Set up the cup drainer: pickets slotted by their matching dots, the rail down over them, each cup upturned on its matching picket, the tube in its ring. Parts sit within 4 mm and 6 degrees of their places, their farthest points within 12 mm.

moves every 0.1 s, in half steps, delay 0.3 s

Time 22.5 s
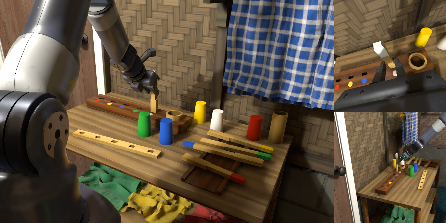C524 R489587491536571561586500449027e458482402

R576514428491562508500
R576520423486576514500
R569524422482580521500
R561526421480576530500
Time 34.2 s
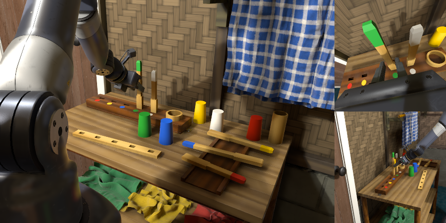C524 R475587499540562568586499450030e449485406

R573490420453488447500
R576494423441486445500
R579498425438486450500
R579500428432484456500
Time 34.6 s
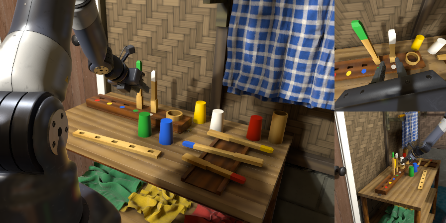C524 R483583483549562561586475456030e450477398

R578502429427486462500
R576504431425486468500
R575508433424484475500
R575510433420484483500
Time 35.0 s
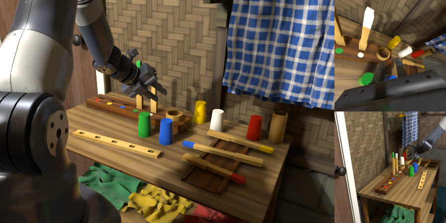C524 R499582467566564539572431489030e454476396

R574512434420484490500
R570516436420484498500
R567518439420482505500
R566524440422482512500
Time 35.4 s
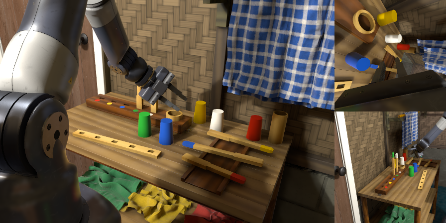C524 R516584452576564511556427540030e460478397

R565532442426484516500
R557540451442486516500
R546544461460490513500
R536548470477494509500
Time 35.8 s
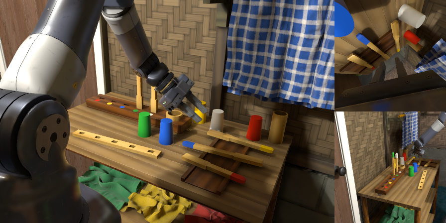C524 R531588439574565482549466580030e469483401

R521548481489498504500
R509536489496498502500
R504524495
R501510498500500500500
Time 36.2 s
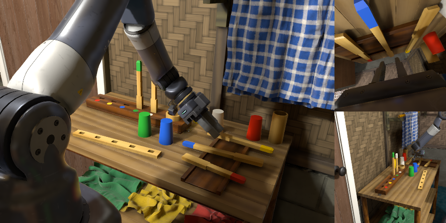C524 R541598430569564466544500590030e479492405

hold
hold
hold
hold
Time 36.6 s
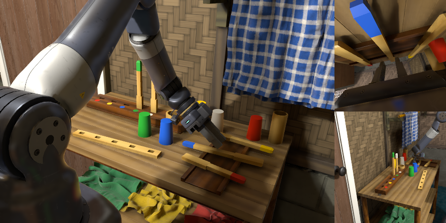C524 R543604429569564465544502590030e481497407

hold
R498500499
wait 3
R498508499
R498520499
R500526497
R500526497
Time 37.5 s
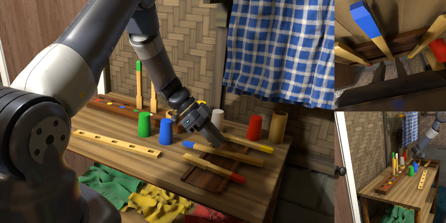C524 R542604429569564465544502590030e481497408

R500522497
R498514499
R498508499
hold
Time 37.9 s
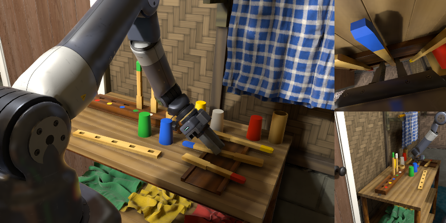C524 R542610429569564465544502590030e482501410

hold
R501498498501500498478
hold
R500498497
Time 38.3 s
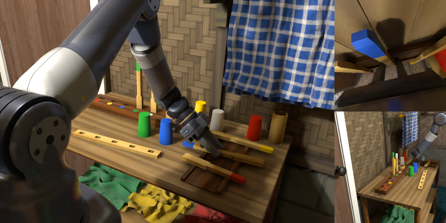C524 R542612429569564465544502590030e482502411

hold
hold
hold
hold
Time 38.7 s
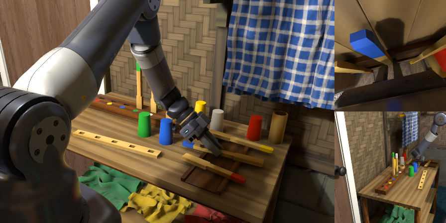C524 R542612429569563465544502590016e482502411

hold
R500488497
R500476497
R491458495502500501500
R478444489504504501500
R453442479513510503500
R428446471523518507500
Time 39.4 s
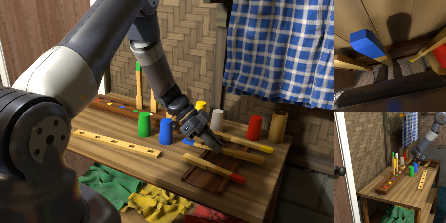C524 R542608429569564465544502590016e481501410

R406450468537530512500
R391454471550540516500
R385456479558544518500
R378456489561546520500
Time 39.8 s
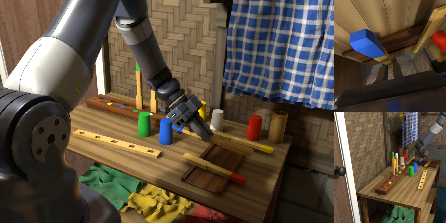C524 R530596424563570468553491584016e475487402

R379458510561548520500
R381460530561548520500
R388462555561548520500
R400464575561548520500
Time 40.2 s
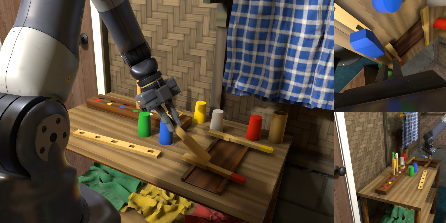C524 R504587421545588485579469553016e463469385

R413466597561548520500
R427468608563546519500
R442472616561544517500
R453476618558542518500
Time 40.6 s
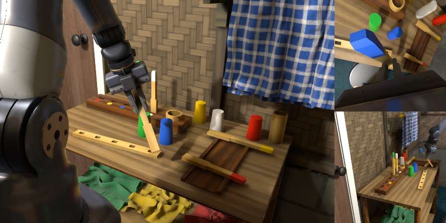C524 R481579435532594513594467506016e453461372

R461480621551538517500
R466482621544532513500
R472486623529522509500
R476488621517510504500
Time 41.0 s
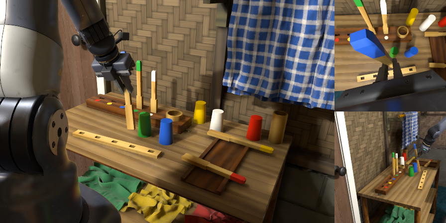C524 R471574456530587540593483468016e449462374

R483492614509504502500
R486496603
R491500589
R492504574
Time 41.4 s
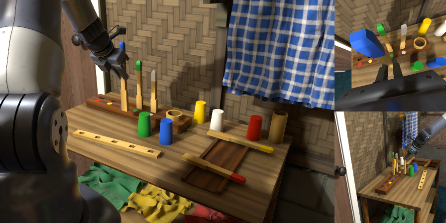C524 R464570486532578554587499450016e446469388

R497508560
R501510548
R503508534
R503506518
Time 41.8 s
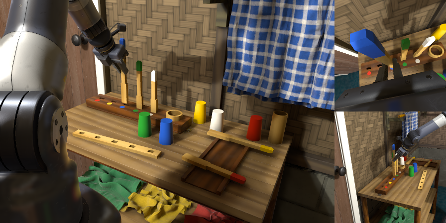C524 R462571503532578554586500450016e445479401

R502502507
hold
hold
hold
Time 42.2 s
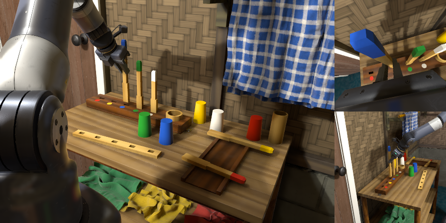C524 R462573512532578554586500450016e445485406

hold
R501498496
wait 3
R501502498
R501508498
R500512497
R501514496
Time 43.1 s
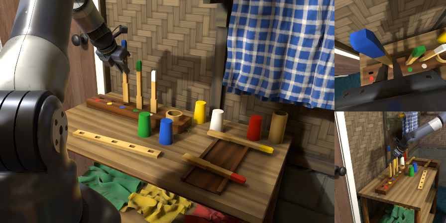C524 R462574512532578554586500450016e445486407

R501518496
R501522498
R501526498
R501530498
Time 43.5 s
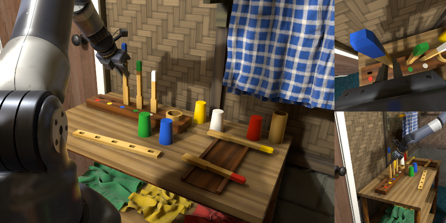C524 R462577512532578554586500450016e445487408

R503528497
R503522497
hold
hold
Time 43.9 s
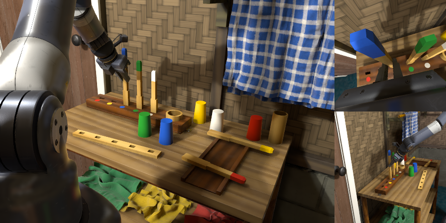C524 R462581512532578554586500450016e445489409

hold
R501498498500500500500
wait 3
R501498498500500500514
hold
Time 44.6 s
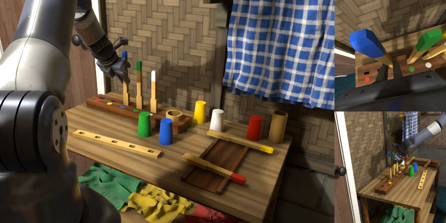C524 R462584512532578554587500450016e445490410

hold
hold
hold
hold
R496494489
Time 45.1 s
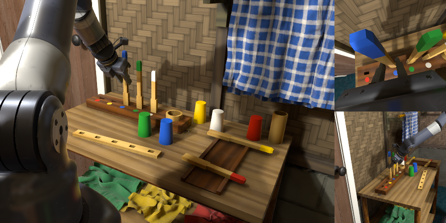C524 R462584512532578554587500450030e445490410

R491488477
R487482460
R486478442500502503500
R505480423498506509500
R528486408497512516500
R550494401494522526500
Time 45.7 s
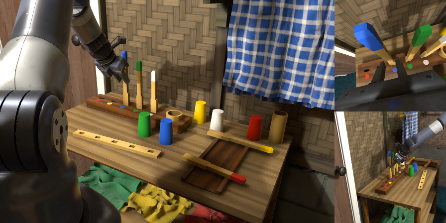C524 R461582509532578554587500450030e444486407

R563498394492532538500
R569504396491538545500
R575506396490542549500
R575508401489542551500
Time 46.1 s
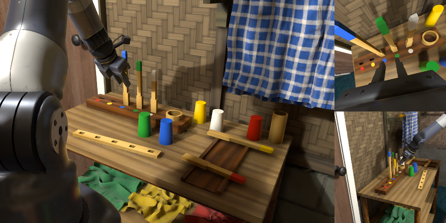C524 R465579488527582550581509442030e448475395

R576508404489544551500
R576510407490544552500
R577512408490544552500
R579514409490542552500
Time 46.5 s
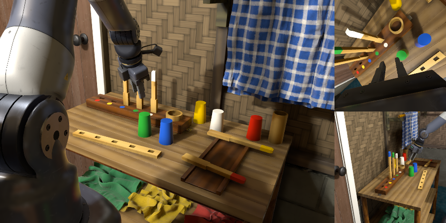C524 R481580466509592538552528419030e459468384

R578514411489542551500
R579516412489544551500
R579518415489544551500
R581520416490542552500
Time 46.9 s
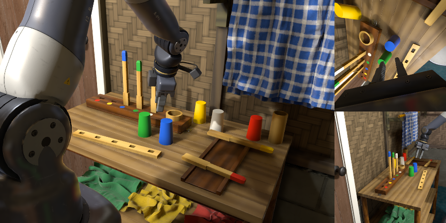C524 R498583445484593532510534407030e474468378

R581524419490540549500
R579528422490536543500
R573530428492532538500
R564534439494522526500
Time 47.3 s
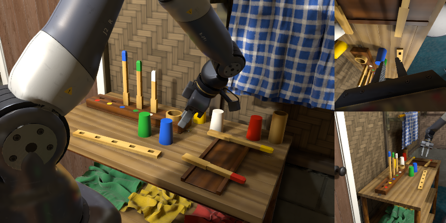C524 R515587427459584535467523408030e493475373

R552538450497514516500
R539540463498508509500
R528542474
R514534486
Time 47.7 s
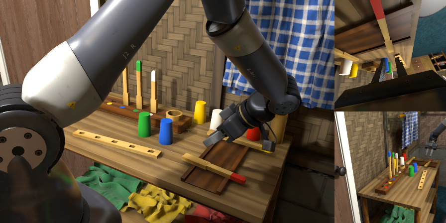C524 R531594412446573542442505418030e511487366

R505522494
R501510498500500500500
hold
R498500499
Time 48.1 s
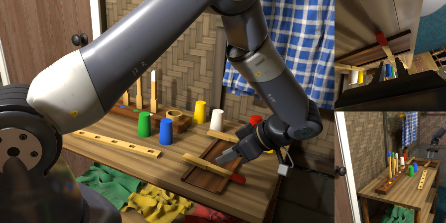C524 R538602405444571544439501421030e519496363

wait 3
R497498500
R496500502
hold
hold
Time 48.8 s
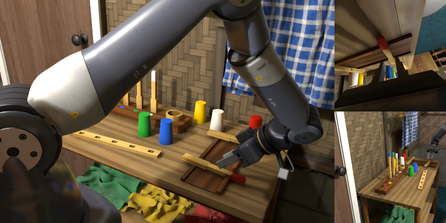C524 R538604405444571544439501421030e520497363

hold
R499508502
R499520502500502497500
R497528500
R498528499500500500500
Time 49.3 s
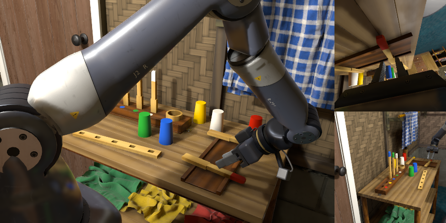C524 R538604405444571544439501421030e520497363

R498524499
R500516500
R500508500
hold
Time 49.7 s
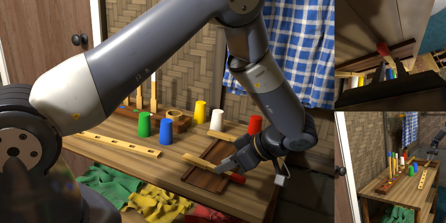C524 R537609406445571544439502421030e522500364

hold
R498498499500500500478
hold
hold
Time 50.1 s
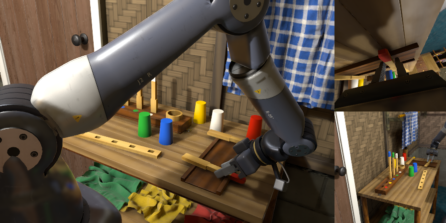C524 R538612406445571544439502421030e523502365

hold
hold
hold
hold
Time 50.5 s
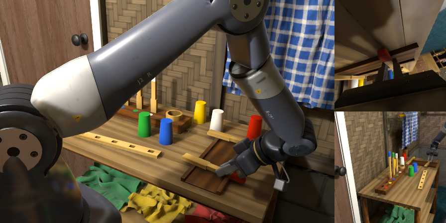C524 R538612406445571544439501421016e523502365

hold
R498490499
R498478499
R495460503
R487444510500498497500
R467440524502496494500
R447442539502494491500
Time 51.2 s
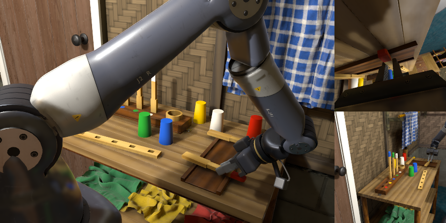C524 R537610406445571544439501421016e522501364

R431446554503488484500
R423452561505482478500
R419458565506476471500
R418462567507474467500
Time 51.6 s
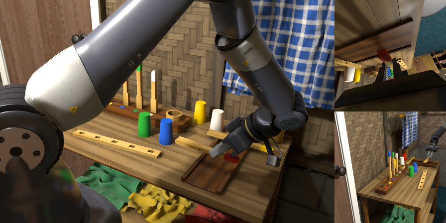C524 R531598411447573543441505419016e513489366

R416464568508472462500
R418466569509470461500
R418468572508468460500
R420470574507470461500
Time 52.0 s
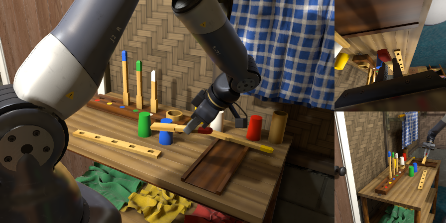C524 R514589425457582537458519411016e494476372

R420470574509470461500
R423472573509470461500
R421472575508470462500
R421472578508470462500
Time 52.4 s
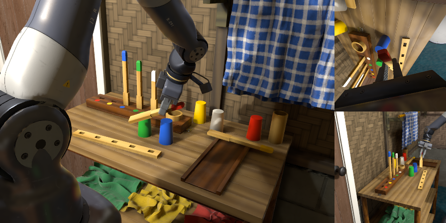C524 R496582442476591534488532406016e475468376

R423472582509470461500
R423474582509470461500
R425476583509470461500
R428476586508470460500
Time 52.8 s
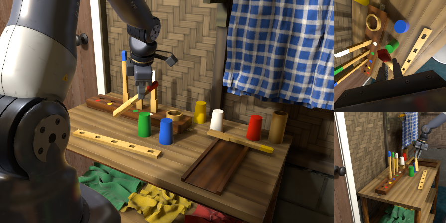C524 R479576459495593536520536409016e461465378

R429476587508470460500
R431478588509468461500
R434480591509468461500
R436480592508470462500
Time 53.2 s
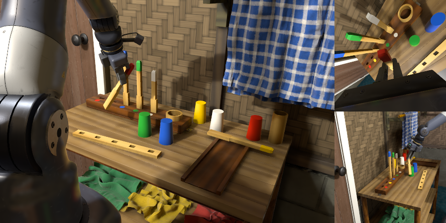C524 R462571478514590542551530419016e450468386

R439484595508474465500
R443488593507478470500
R449496588505482475500
R459504580504486483500
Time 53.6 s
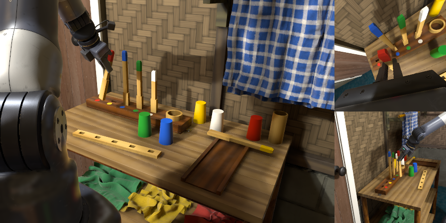C524 R447567499528581552575515436016e439476396

R470514569503490490500
R481522557502494494500
R491530539503496497500
R499534523
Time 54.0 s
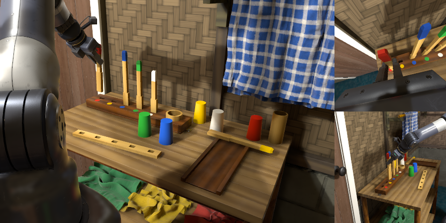C524 R436566519535573559585502447016e431490408

R504526511
R505516504
R504506498
hold
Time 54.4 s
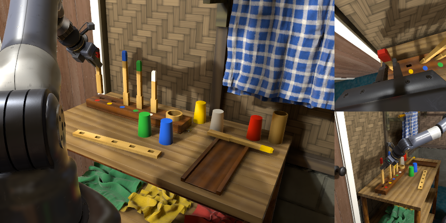C524 R433573529535571561587500450016e429501416

hold
hold
hold
hold
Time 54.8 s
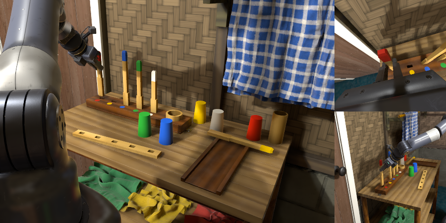C524 R434575529535571561587500450016e429503417

R501498496
hold
R503496497
R503496497
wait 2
R500502497
R500508497500500497500
R501512498
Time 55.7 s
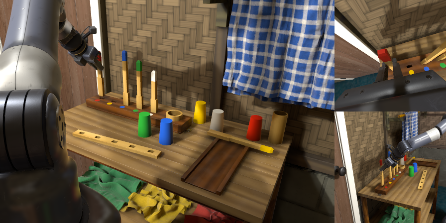C524 R434575529535571561587500450016e429502416

R501514498
R501518498
R500522497
R501530496
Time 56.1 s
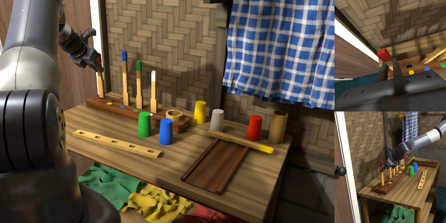C524 R434578529536571561587499450016e429503417

R503530497
R503526497
R503520497
R503512497
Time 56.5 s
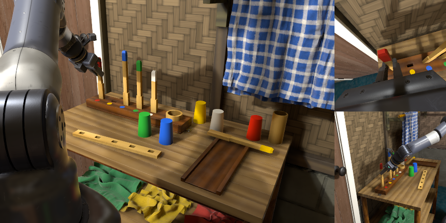C524 R434582529536570561587499450016e429505418

hold
R503504497
hold
R501498498500500500500
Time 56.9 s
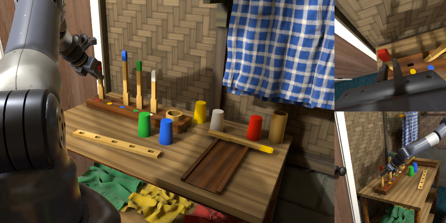C524 R434585529536570561587499450016e429507419

hold
hold
hold
R501498498500500500514
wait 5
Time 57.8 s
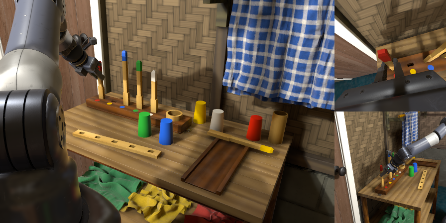C524 R434585529536571561587499450024e429507419

R496494489
R492490478
R487482460
R487478444499502502500
R505478429497508503500
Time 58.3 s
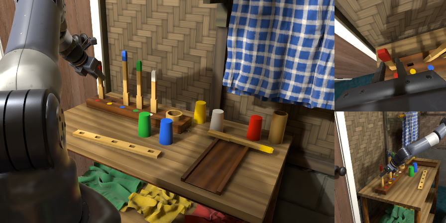C524 R434585529536571561587499450030e428506418

R530484415495512506540
R555490407491522511540
R570494405487532515540
R580500402482542521540
